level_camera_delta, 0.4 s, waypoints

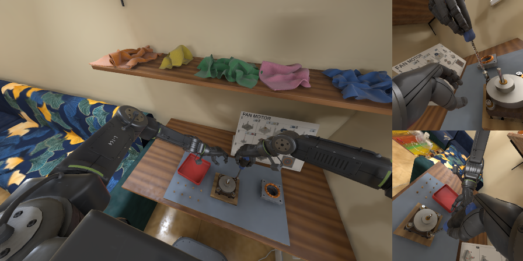R 202 506 297, 2 100 -4, -88 3 47, 21, tips 13 19 105, 20 53 105, 5 53 106, -9 36 47, -18 35 43. L 134 612 364, 39 91 -17, -91 35 -23, 26, tips 12 -20 104, 20 -59 106, 5 -58 105, -8 -34 55, -18 -33 50. Base. Camera 753, 0 71 70, 100 0 0

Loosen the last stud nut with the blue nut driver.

R500497501502609502485t501513497i499496499m500493497r500499500l500500500 L500500500500500500501t500500500i500500499m500500500r500500500l500500499 B500500500
